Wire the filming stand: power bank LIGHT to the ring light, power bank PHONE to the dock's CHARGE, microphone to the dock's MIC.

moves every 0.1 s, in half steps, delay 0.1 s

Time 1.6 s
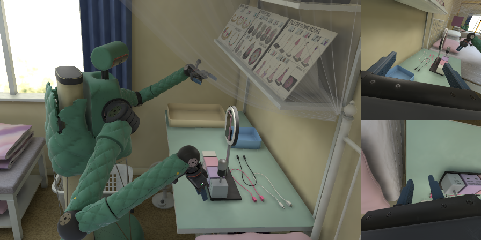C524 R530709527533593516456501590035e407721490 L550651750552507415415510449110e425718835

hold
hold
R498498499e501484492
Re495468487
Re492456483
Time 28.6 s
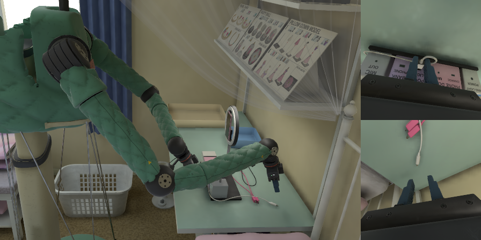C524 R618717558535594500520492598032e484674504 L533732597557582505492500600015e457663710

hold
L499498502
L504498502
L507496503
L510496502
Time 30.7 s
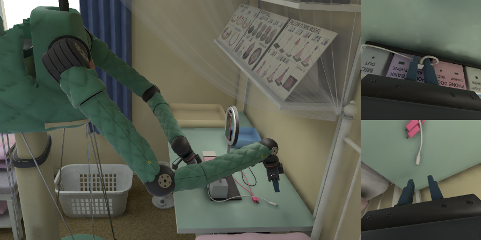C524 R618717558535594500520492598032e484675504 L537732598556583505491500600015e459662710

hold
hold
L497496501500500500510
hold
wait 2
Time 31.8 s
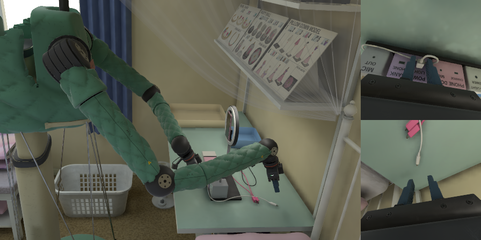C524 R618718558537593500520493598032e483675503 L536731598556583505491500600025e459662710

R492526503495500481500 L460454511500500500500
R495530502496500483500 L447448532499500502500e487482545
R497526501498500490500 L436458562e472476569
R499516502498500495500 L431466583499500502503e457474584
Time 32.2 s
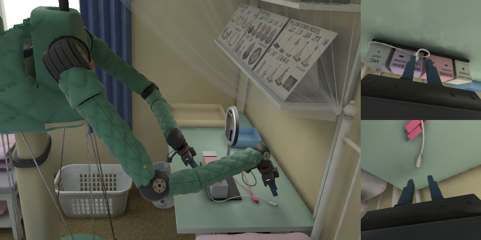C524 R617725559546589498519493598032e478679502 L527722604556583505492500600025e455659719

L429474593e446474590
L427474597501500503500e440470592
L426474594501500503500e437466590
L426472594e433462589
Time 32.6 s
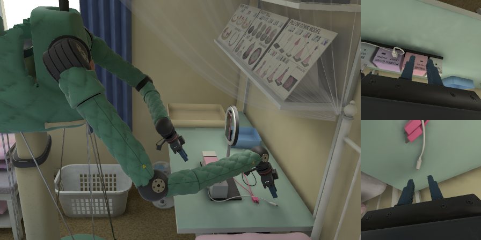C524 R617725559547588497519493598032e478679502 L512716622555584505492500600028e443653738

R497498501 L425472596499500502500e427458588
R497498501 L428474595500500504500e424454585
L428474595e421448581
L428474595e417444580
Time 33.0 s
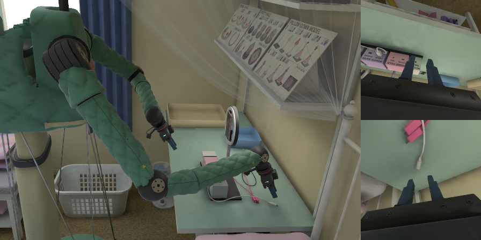C524 R617725559547588497519493598032e478679502 L498711642553585504492500600028e426644756

L426474594499500502500e412438577
L435474585
L447478566
L465486541
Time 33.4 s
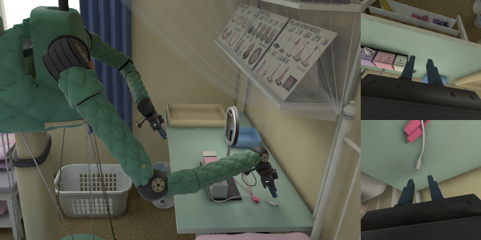C524 R617725559547588497519493598032e478679502 L484707659552585504492501600028e408632770

L483494519502500501500
hold
hold
hold
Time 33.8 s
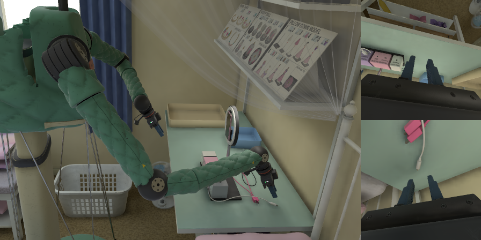C524 R617726559547588497519493598032e478679503 L483706662552585504492500600028e405630772

hold
L496496498
R498494495
hold
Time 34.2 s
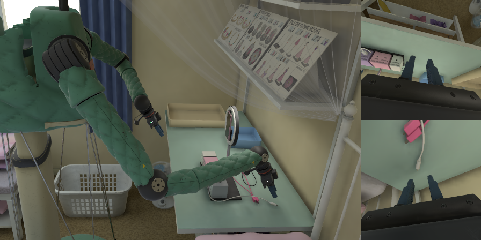C524 R617725559547588497519493598032e478679502 L482706662552585504492500600028e405630772

hold
hold
R500526500
R501554503502500501500
R503568503
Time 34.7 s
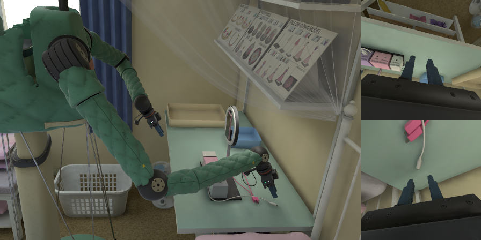C524 R617729559547588497519493598032e478680504 L482706662552585504492500600028e405630772

R504560502
R502538501
R501516498
hold
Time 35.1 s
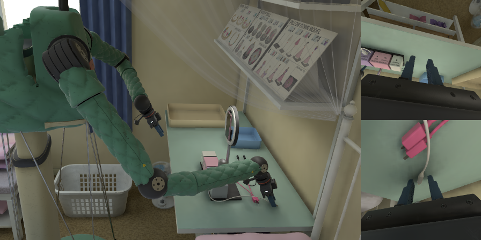C524 R619740560547588497519493598032e478681507 L483706662552585504492500600028e405630772

hold
R499498497500500500468
hold
hold
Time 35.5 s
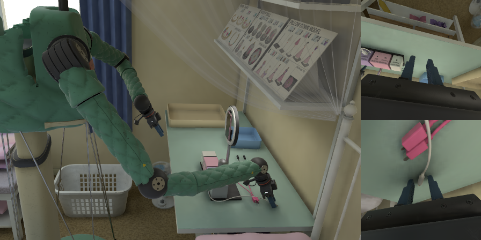C524 R619740559547588497519493598025e478681507 L482706662552585504492500600028e405630772

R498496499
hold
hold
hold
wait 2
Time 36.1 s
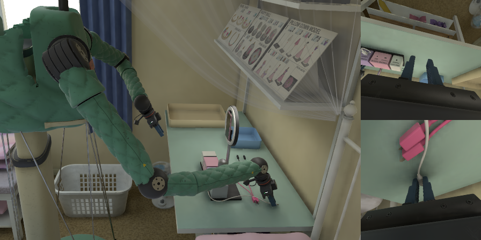C524 R619740560547588497519493598011e478681507 L482706662552585504492500600028e405630772

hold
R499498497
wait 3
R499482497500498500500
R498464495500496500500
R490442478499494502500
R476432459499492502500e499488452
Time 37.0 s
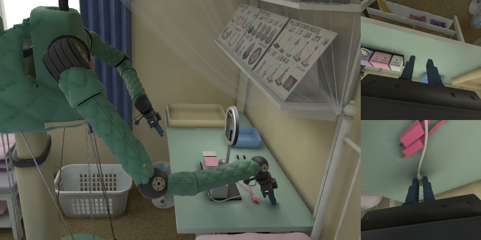C524 R619736559547588498517493598012e478680504 L483706662552585504492500600028e405630772

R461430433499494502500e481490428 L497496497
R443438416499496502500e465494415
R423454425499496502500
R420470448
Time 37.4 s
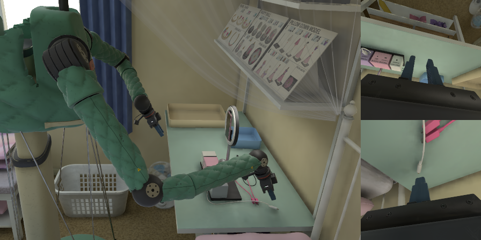C524 R610723546546589499513494599000e470679486 L482706662552585504492500600028e405630772

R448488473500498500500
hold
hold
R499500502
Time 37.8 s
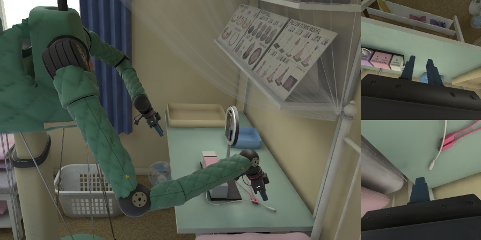C524 R601720541546589499512494599000e465680481 L482706662552585504492500600028e405630772

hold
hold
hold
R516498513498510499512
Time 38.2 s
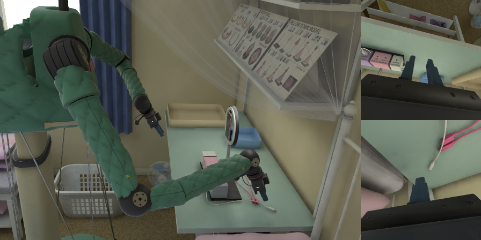C524 R601720541546589499512495599000e465680481 L483706662552585504492500600028e405630772

R537500529496522500531
R555506548494534499500
R558512547492540499500
R539520535494532499500
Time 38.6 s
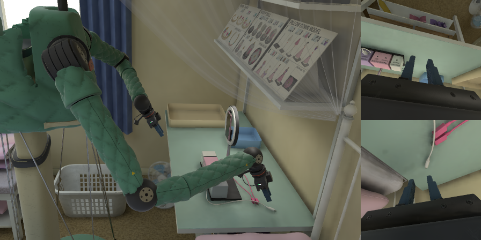C524 R610722547545589489529498596031e474681498 L482706662552585504492500600028e405630772

R514520513496518500500
R499514497
hold
R497498497
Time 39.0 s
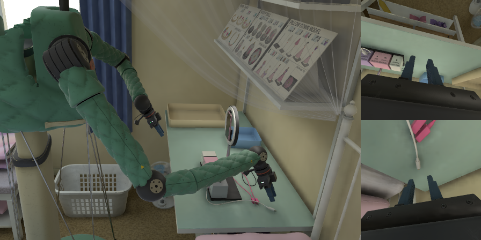C524 R613726550543588481540500592031e476681503 L482706662552585504492500600028e405630772

hold
hold
hold
R497526497500496500500
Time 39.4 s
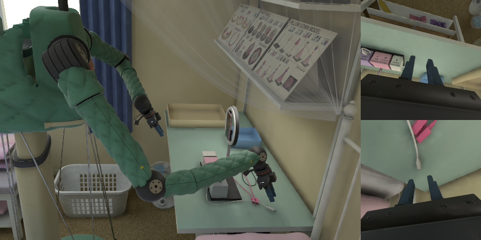C524 R613726551543588481540500592031e476681503 L482706662552585504492500600028e405630772

R497554497500494500500
R498566495
R503556497503496499500
R503536497
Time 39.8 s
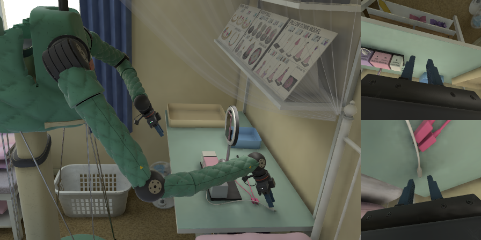C524 R613736550543588482537500593031e475682505 L482706662552585504492500600028e405630772

R501518498e511494509
R499502497
hold
R498498499500500500500
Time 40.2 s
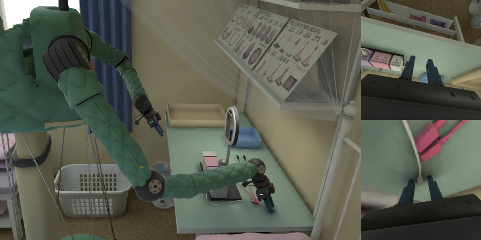C524 R614740550544588483536500593031e475682504 L482706662552585504492500600028e405630772

R498498499500500500469
hold
hold
hold
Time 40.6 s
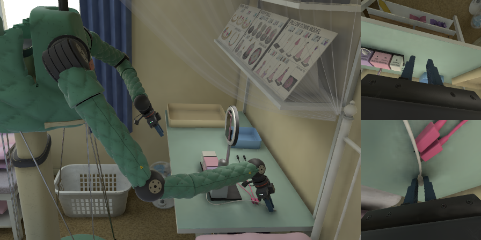C524 R614740550544588483536500593011e475682504 L482706662552585504492500600028e405630772

hold
hold
R498480499500496500500
R497460497500494500500
R493432482500490500500
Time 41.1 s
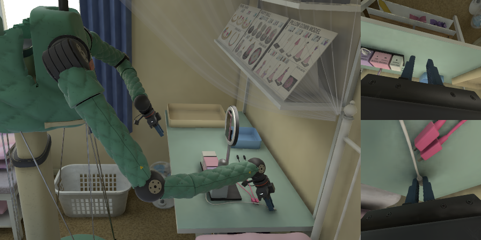C524 R614737550544588484534500594011e475682503 L482706662552585504492500600028e405630772

R480420465500490500500
R460416448500490500500
R437432444500492500500
R406456455500494500500e440506422
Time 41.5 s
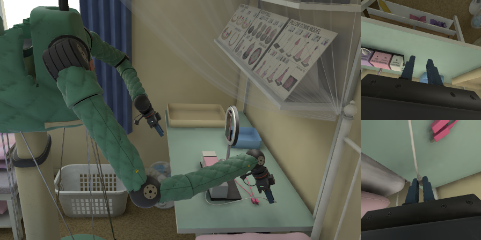C524 R606722542545588487527500596011e469681489 L482706662552585504492500600028e405630772

R381482472500494500500e425514426
R367498484500494500500e414518432
R366500488502494501500e412514438
R363500489499494502500
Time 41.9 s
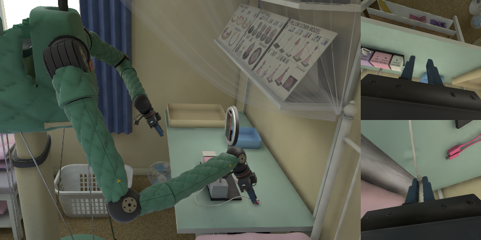C524 R582719538546588489523499597011e451684473 L482706662552585504492500600028e405630772

R363500489499492502500
R365502489500492500500
R367500490500494500500
R376502509500494500500e428498460
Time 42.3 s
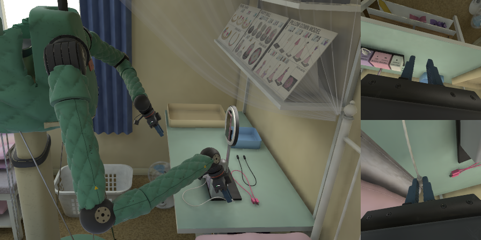C524 R554719536547588492518500598011e431684460 L482706662552585504492500600028e405630772

R395500535499494502500e453504484
R423502576499494502500e482524527 L500498500
R449502608500494500500e505540563
R468502630500494500500e523548587
